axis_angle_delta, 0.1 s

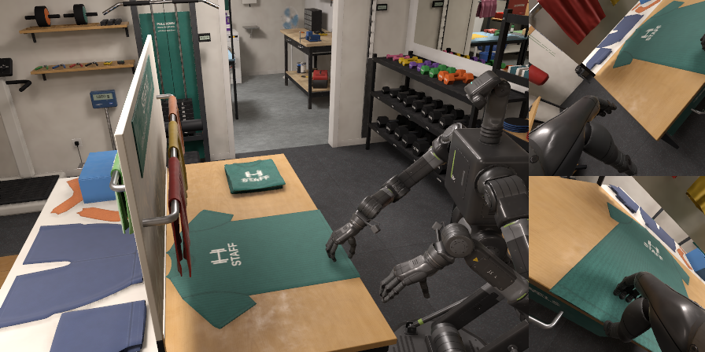R 460 28 816, 0 0 -100, 96 28 0, 50, tips 15 15 124, 21 79 125, 4 79 125, -12 80 122, -27 82 109. L 323 432 999, 0 0 -100, -100 0 0, 96, tips 15 12 123, 21 -106 124, 4 -106 125, -13 -107 122, -28 -104 102. Base. Camera 600 1386 1837, 10 -89 -44, -100 -9 -3

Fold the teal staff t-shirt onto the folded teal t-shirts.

right position: 0.0 0.0 -0.1; gripper: 4.9; thumb: 0.0 0.1 0.0; index: 0.0 -0.1 0.0; middle: 0.0 -0.1 0.0; ring: 0.0 -0.2 0.0; little: 0.0 -0.1 0.0
left position: 0.0 0.0 0.0
base: 0.0 0.0 0.0
